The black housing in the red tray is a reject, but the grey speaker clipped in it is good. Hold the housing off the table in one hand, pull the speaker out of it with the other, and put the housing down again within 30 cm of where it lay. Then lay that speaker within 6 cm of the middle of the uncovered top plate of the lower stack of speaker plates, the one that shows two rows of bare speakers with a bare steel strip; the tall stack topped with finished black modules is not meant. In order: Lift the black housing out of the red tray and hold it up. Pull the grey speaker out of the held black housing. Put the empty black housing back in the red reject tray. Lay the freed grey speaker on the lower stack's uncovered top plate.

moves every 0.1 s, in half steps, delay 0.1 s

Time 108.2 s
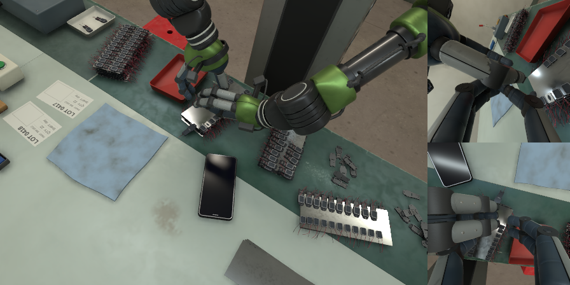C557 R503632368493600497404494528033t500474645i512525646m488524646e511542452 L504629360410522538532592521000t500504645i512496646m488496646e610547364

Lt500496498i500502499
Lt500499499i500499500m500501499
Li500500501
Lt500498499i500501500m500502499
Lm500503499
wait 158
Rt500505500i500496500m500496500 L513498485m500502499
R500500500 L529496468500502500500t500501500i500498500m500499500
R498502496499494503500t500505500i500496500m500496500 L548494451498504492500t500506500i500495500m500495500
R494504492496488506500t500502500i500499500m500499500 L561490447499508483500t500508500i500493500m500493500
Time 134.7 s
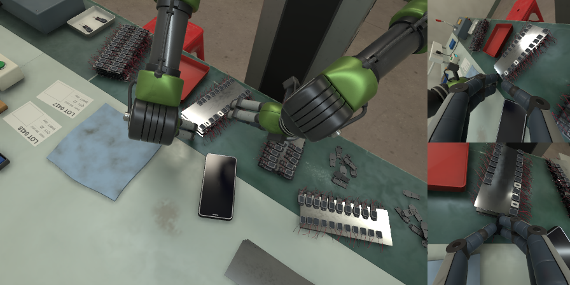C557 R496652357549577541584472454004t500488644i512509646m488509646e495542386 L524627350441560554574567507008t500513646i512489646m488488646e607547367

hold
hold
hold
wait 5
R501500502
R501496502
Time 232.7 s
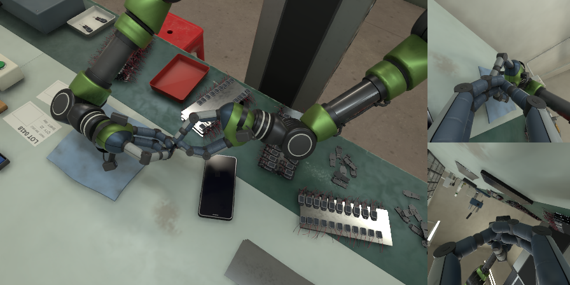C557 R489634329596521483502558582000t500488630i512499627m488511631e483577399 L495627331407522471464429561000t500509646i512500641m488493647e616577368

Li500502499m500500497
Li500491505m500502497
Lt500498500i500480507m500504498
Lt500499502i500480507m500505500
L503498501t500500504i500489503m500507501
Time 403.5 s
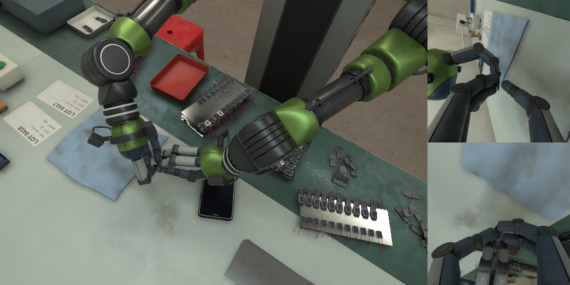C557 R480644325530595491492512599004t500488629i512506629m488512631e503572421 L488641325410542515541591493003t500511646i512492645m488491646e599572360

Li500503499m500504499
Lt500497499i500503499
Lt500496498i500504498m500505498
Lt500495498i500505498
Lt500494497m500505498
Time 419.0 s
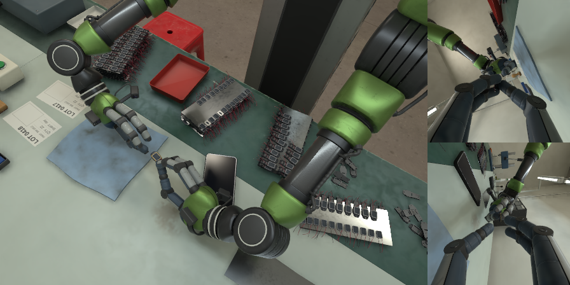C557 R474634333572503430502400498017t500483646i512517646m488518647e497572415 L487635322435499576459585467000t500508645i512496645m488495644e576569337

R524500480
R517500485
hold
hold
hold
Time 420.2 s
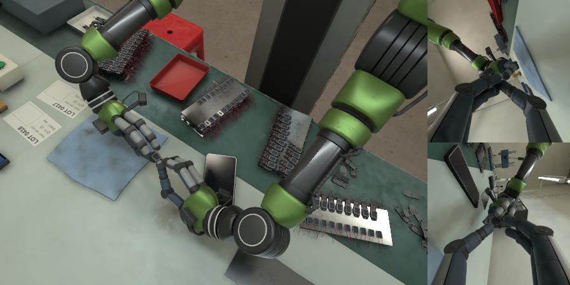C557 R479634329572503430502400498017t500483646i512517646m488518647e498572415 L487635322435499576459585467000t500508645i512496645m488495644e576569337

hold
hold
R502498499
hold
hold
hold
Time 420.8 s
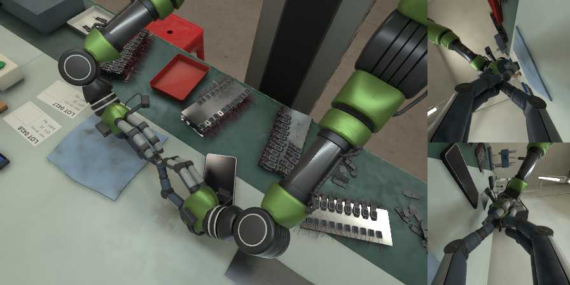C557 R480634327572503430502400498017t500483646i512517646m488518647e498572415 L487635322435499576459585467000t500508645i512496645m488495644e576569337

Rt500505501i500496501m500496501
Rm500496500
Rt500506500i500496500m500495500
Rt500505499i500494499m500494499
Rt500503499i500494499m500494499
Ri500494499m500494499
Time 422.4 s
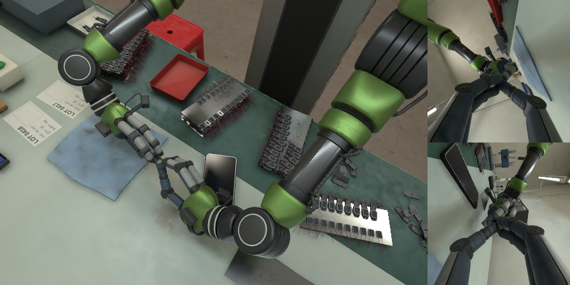C557 R480634327572503430502400498000t500490646i512506645m488506645e498572415 L487635322435499576459585466000t500508645i512496645m488495644e576569337

Rt500496499
Rt500494500i500504500m500505501
Rt500496501i500505500m500505501
Rt500498501i500505501m500504501
Rt500501500i500506501
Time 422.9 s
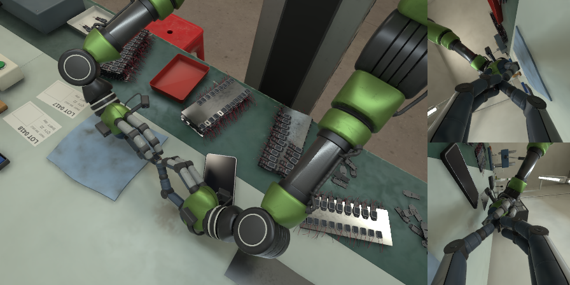C557 R480634327572503430502400498013t500483645i512513645m488513646e498572415 L487635322435499576459585467000t500507645i512496645m488495644e576569337

hold
Rt500501500m500501501
hold
hold
R501500502496500502500
R501500502495500503500
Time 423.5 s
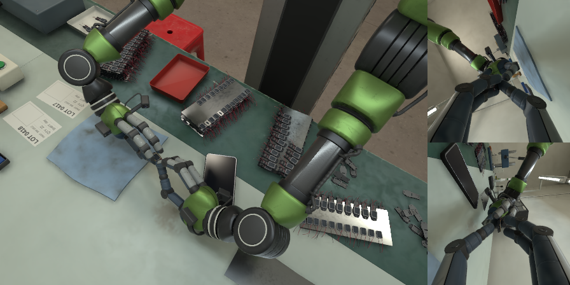C557 R480634327572503430502400498015t500484646i512517646m488515647e498572415 L487635322435499576459585467000t500507645i512496645m488495644e576569337

R501500502491500504500
R501500502489500505500
R498500501489500505500
R498500501489500505500
R498500501489500505500
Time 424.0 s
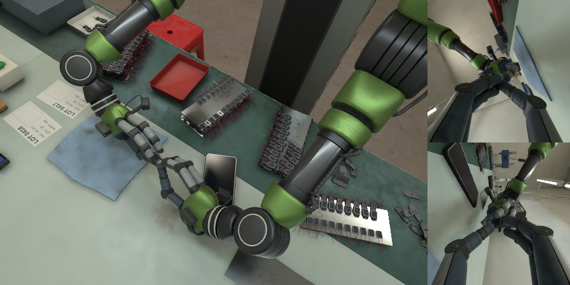C557 R480634328572501430505400504015t500484646i512517646m488515647e498572415 L487635322435499576459585467000t500507645i512496645m488495644e576569337

R498502501489500505500
R500500500489500505500
R501500502490500507500
R501500502490500507500
R499500503490500507500
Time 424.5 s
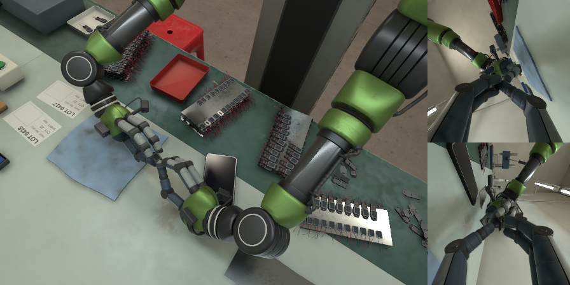C557 R480635328572499430509401511015t500484646i512517646m488515647e498572415 L487635322435499576459585467000t500507645i512496645m488495644e576569337

R498502501489500505500
R498500501489500505500
R500500500
hold
hold
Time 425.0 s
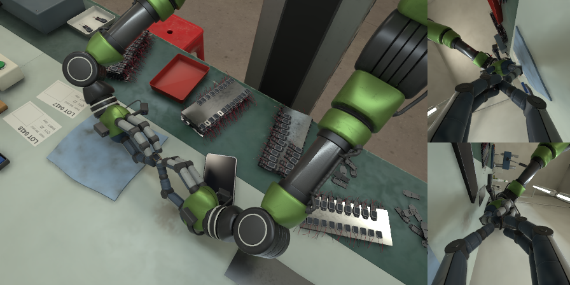C557 R479635327572496430512402517015t500484646i512517646m488515647e497572415 L487635322435499576459585467000t500507645i512496645m488495644e576569337

hold
Rt500508499i500497500m500492499
hold
hold
Rt500503500m500497499
hold
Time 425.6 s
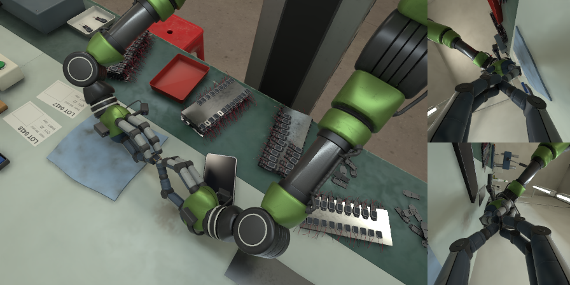C557 R479635327572496430512402517002t500492645i512515646m488507646e497572415 L487635322435499576459585467000t500507645i512496645m488495644e576569337

hold
Rm500499500
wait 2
Rt500504498i500496500m500497498
Rt500505497m500496497
Rt500506497i500496500m500494497
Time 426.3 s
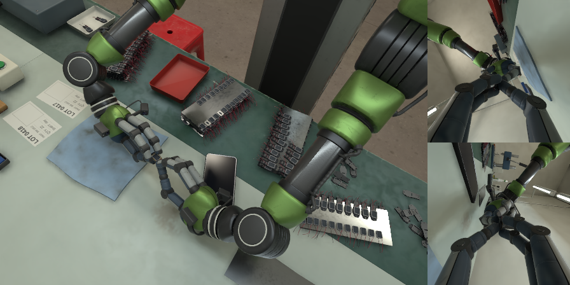C557 R479635327572496430512402517000t500494644i512514647m488505644e497572415 L487635322435499576459585467000t500507645i512496645m488495644e576569337

Ri500494499m500494496
Ri500492498m500495497
Rt500503499i500491497m500498499
Rt500502500i500490497m500502503
Rt500501500i500491496m500504503 Lt500500499i500497500
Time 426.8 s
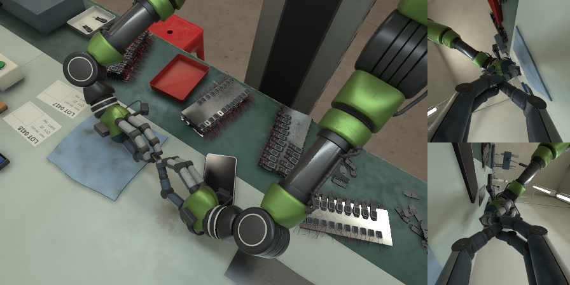C557 R479635327572496430512402517000t500495644i512511647m488500642e497572415 L487635322435499576459585466000t500508645i512497645m488494644e576569337

Rt500500501m500506504 Li500496500m500502499
Ri500493496m500510504 Li500496500
Ri500495497m500512505 Lt500498499i500496500m500502499
Rt500501499i500498499m500510503 Lt500496499i500498499
Rt500501498i500501500m500500499 Lt500495499i500501499m500501499
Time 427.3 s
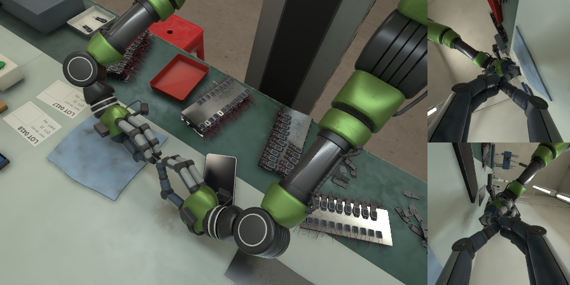C557 R479635327572496430512402517000t500493645i512509645m488512648e497572415 L487635322435499576459585467000t500509645i512493644m488493644e576569337

Rt500502497i500503501m500494497
Rt500502497i500505502m500493498
Ri500505502m500495498
Rt500501500
Rt500500501i500499500
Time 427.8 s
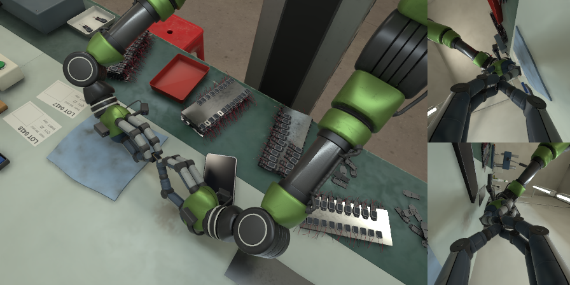C557 R479635327572496430512402517000t500495642i512515648m488506645e497572415 L487635322435499576459585467000t500507645i512492644m488492644e576569337

Rt500499502i500497499
hold
hold
hold
hold
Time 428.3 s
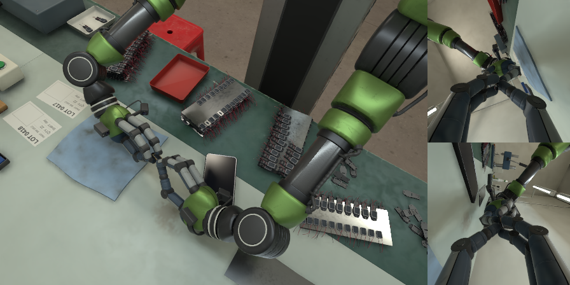C557 R479635327572496430512402517000t500494644i512513647m488505644e497572415 L487635322435499576459585467000t500507645i512492644m488492644e576569337

hold
Lt500507501i500496500m500496500
Lt500506500
Lt500505499i500496499m500496499
Lt500504500i500496501m500496501
Lt500502501i500498502m500498502
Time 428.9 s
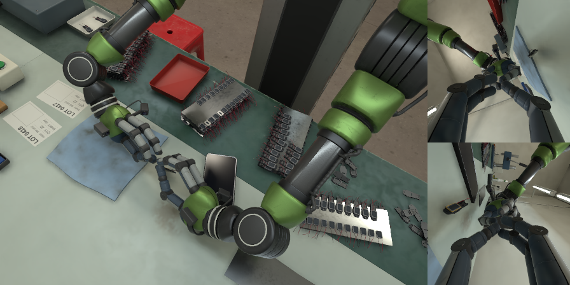C557 R479635327572496430512402517000t500494644i512512647m488505644e497572415 L487635322435499576459585467008t500513645i512488644m488488644e576569337

Lt500501501i500500502m500500502
Li500500501
Li500500501m500500501
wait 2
R501494502 L501494502
R501482502e500484500 L501482502e499482498
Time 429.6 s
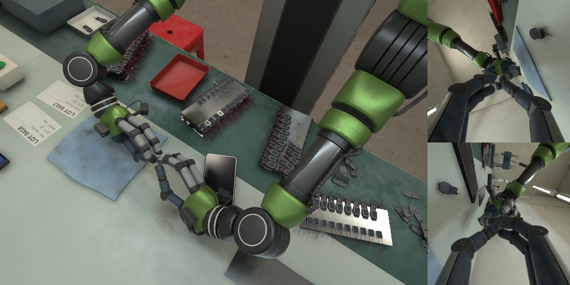C557 R479635327572496430512402517000t500494644i512512647m488505644e498572415 L487635322435499576459585467011t500514646i512487647m488487646e576569337

R501468502e500468500 L503468501e499468498
R501460502e497458499 L503460501e496456497
R503466501e496464497 L503466501e496462497
hold
hold
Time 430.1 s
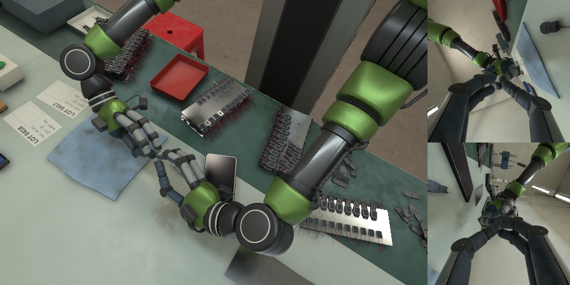C557 R479629328572496430512402517000t500494644i512512647m488505644e497566415 L487629322435499576459585467011t500514646i512487647m488487646e576563337

hold
hold
R493498512502500499500 L511498490
R483500521503502496500 L523498478
R484502523510504489500 L541498456504498498500
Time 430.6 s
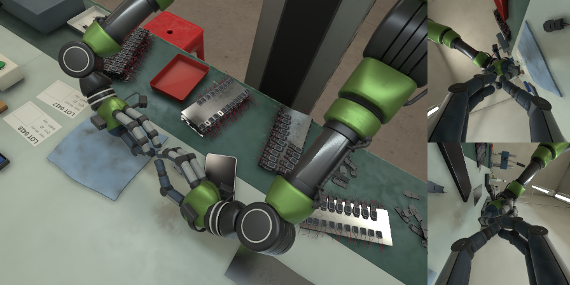C557 R478629329572497430512402517000t500494644i512512647m488505644e497566415 L488629320435499576459585467011t500514646i512487647m488487646e576562337

R494502516517506481500 L554500441508496498500
R502502510527508474500 L551500449520490495500
R507502506532510469500 L538500469531486492500
R510504506536512468500 L525500488540482490500
R512504506538512469500 L519498498543480488500
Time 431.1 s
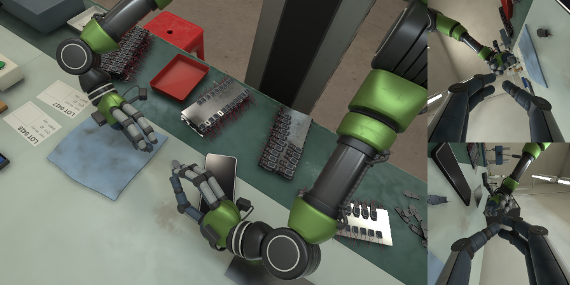C557 R478629331567497426496400500000t500494644i512512647m488505644e498566415 L496629312430491571465590476011t500514646i512487647m488487646e577562332

R512504506539512470500 L516498501545480487500
R512502506542512471500 L517498503547480487500
R512502506542514471500 L514498502547482487500
R512504506543514473500 L516498501547482487500
R512504506542514476500 L515498499545482487500
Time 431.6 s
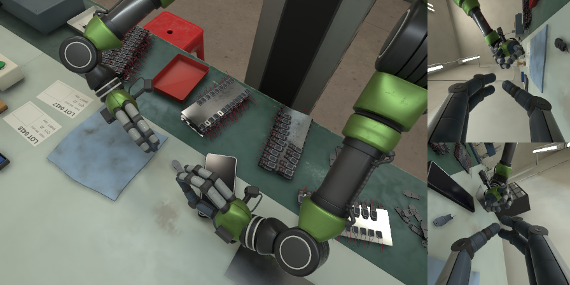C557 R479630331560506420475407474000t500494644i512512647m488505644e500566417 L498628312420477555474597502011t500514646i512487647m488487646e579562332

R509504505543514479500 L516500501545482487500
R509502505544514481500 L515498504547484487500
R510502506544516481500 L515498504546484485500
R512504506545516483500 L514498502546484485500
R511504504546516485500 L514498502546484485500
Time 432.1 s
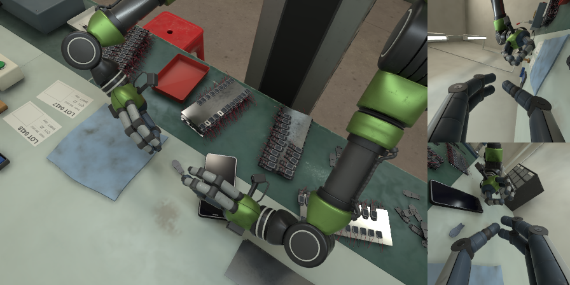C557 R481632332553523419459423451000t500494644i512512647m488505644e503566419 L501628311412471537482594530011t500514646i512487647m488487646e581563335

R511504504547516487500 L514498502547486487500
R511504504548516488500 L514498502549486486500
R511506504549518490500 L514498502548488484500
R511506504548518493500 L514500502548488484500
R511506504548518495500 L516498501546488485500
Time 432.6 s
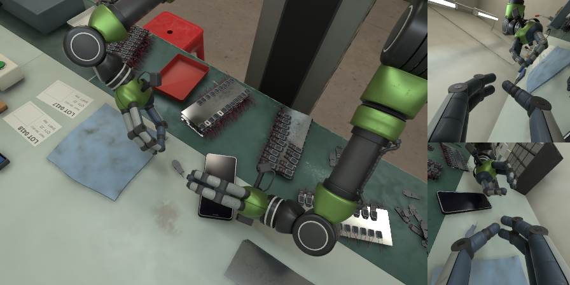C557 R483634333547546424447445435000t500494644i512512647m488505644e504566421 L503628311406471519487581557011t500514646i512487647m488487646e585564340

R511506504547518497500 L516500501546488485500
R510506502546520498500 L516500501548490484500
R510508502547520500500 L514500502548490484500
R510506502547520502500 L514500502548492484500
R510508502548520504500 L514498502548492484500
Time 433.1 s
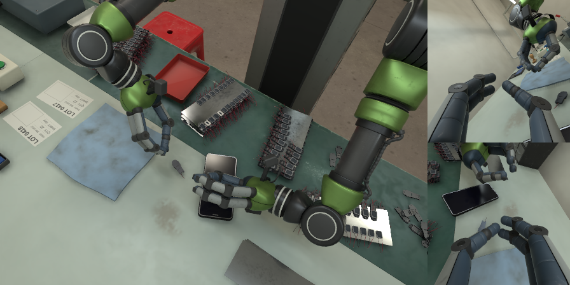C557 R484636333538568437438468428000t500494644i512512647m488505644e503566421 L506628311402478504489560579011t500514646i512487647m488487646e588565346

R510508502546522505500 L513498500548492484500
R510510502545522507500 L516500501548492484500
R510510502545522510500 L516500501548494484500
R512510501545522510500 L516500501548496484500
R512510501544522513500 L513500500548496484500
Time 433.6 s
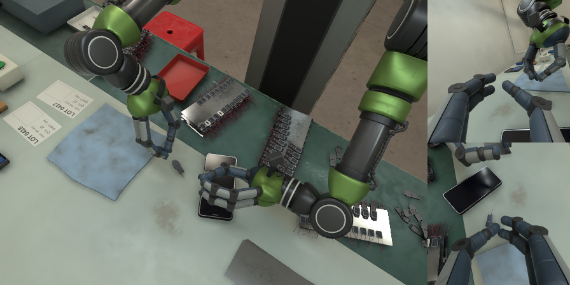C557 R486638334525587457428487431000t500494644i512512647m488505644e501566418 L509629310401490493491532594011t500514646i512487647m488487646e591566351

R512512501544522513500 L513502500548496484500
R512512501543522515500 L513502500548498484500
R512512501543524517500 L515502499548498484500
R512512501543524520500 L514502498548500484500
R512512501541524521500 L515502499548500484500
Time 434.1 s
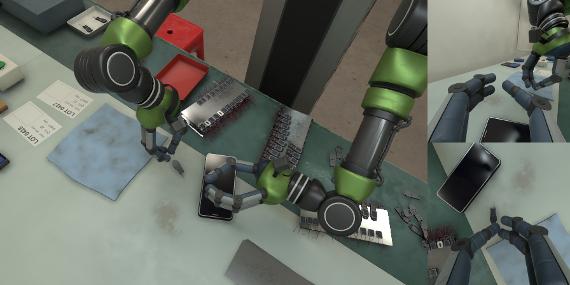C557 R488641335511598482419498441000t500494644i512512647m488505644e499566412 L511629310401504491491501600011t500514646i512487647m488487646e592566354

R512512501539524521500 L515502499550502483500
R511514499539524521500 L514502498549502481500
R511514499537524522500 L513502498547504482500
R509512500533522522500 L513502498547504482500
R507510501525518519500 L514504498548504484500
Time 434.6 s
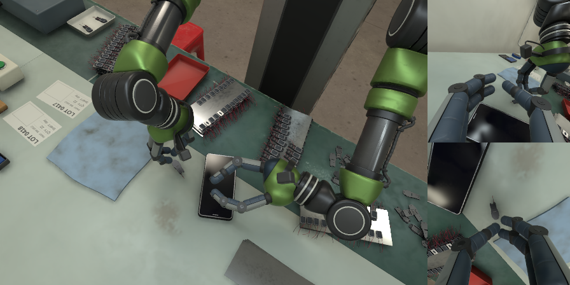C557 R489644335495600507411498455000t500494644i512512647m488505644e498565403 L514631309402518496491470595011t500514646i512487647m488487646e592566353

R505506502518512514500 L514504498548504484500
R504502503511508508500 L514504498546506485500
L513504498541506485500
L510502498532506489500
L506500499523504492500
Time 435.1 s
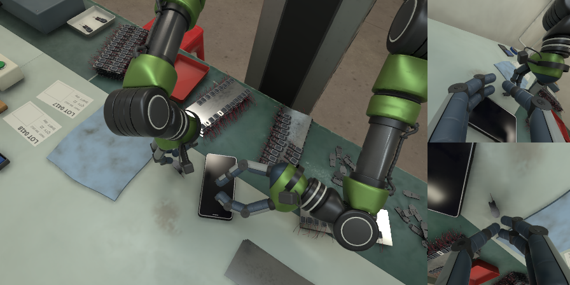C557 R490645335489598516408496460000t500494644i512512647m488505644e498564400 L517632309404528506489444582011t500514646i512487647m488487646e591566350

L503500501514504496500
L503500501507502497500
hold
hold
hold
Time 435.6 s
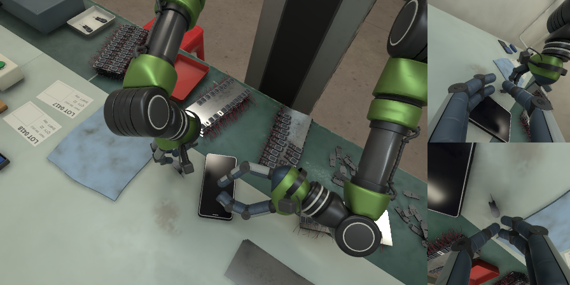C557 R490645335489598516408496460000t500494644i512512647m488505644e498564400 L517632309405530510489439578011t500514646i512487647m488487646e590566348

hold
Rt500466503i500540500m500541503
Rt500446501i500546500m500555502
Rt500445500i500547499m500555500
Rt500461498i500529499m500538498
Ri500515499
Ri500508499
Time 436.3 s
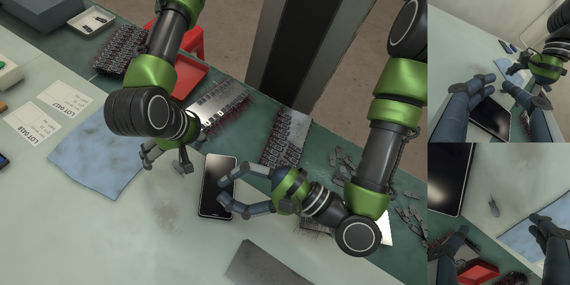C557 R490645335489598516408496460120t500431646i512567648m488570647e498564400 L517632309405530510489439578011t500514646i512487647m488487646e590566348

Rt500496500i500506499
Rt500498500
hold
Rt500509500i500491500m500492500
Rt500512500i500488500m500488500
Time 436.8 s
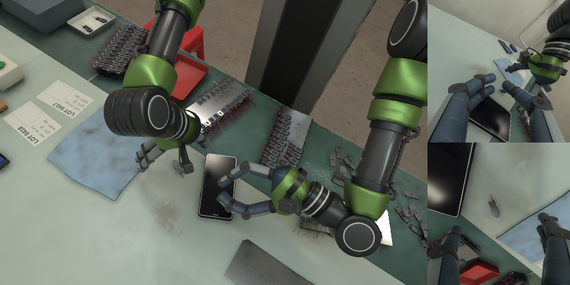C557 R490645335489598516408496460126t500427646i512571647m488572647e498564400 L517632309405530510489439578011t500514646i512487647m488487646e590566348

Rt500510499i500489499m500489499
Rt500509499i500490499m500490499
Rt500510500i500489500m500489500
Rt500511500i500488500m500488500
Rt500511500i500488500m500488500
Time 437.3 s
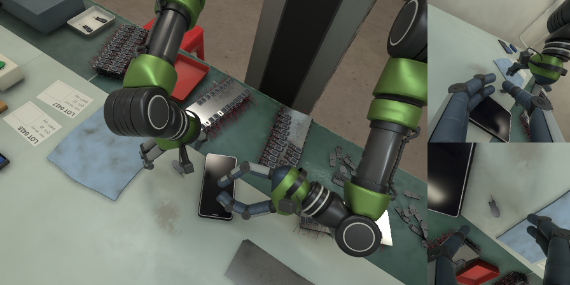C557 R490645335489598516408496460090t500445646i512552647m488552647e498564400 L517632309405530510489439578011t500514646i512487647m488487646e590566348

Rt500511499i500488495m500488496
Rt500511494i500488490m500488490
Rt500512488i500487485m500487485
Rt500512485i500489489m500489488
Rt500511490i500490494m500490494
